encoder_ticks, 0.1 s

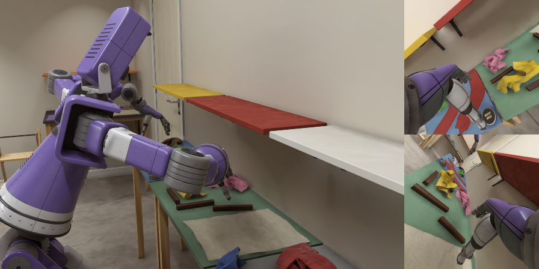R joints 101 55 -91 118 52 -25 -1, 511 -57 121, 45 16 -88, 24 92 29, 96, tips 15 -12 123, 21 106 124, 4 106 125, -13 107 122. L joints 81 119 -59 125 93 -42 15, 368 442 223, 0 0 -100, -100 0 0, 96, tips 15 12 123, 21 -106 124, 4 -106 125, -13 -107 122. Torso joints 400. Base. Camera 17 -1287 605, 31 93 -22, 95 -32 -2
3200,2679,1007,3392,2638,1768,2040,96,15,-12,123,21,106,124,4,106,125,-13,107,122,2968,3398,1380,3474,3108,1573,2221,96,15,12,123,21,-106,124,4,-106,125,-13,-107,122,400,0,0,2048

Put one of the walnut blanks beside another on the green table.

3190,2695,1011,3389,2712,1717,2068,96,15,-12,123,21,106,124,4,106,125,-13,107,122,2968,3398,1380,3473,3108,1573,2221,96,15,12,123,21,-106,124,4,-106,125,-13,-107,122,400,0,0,2048
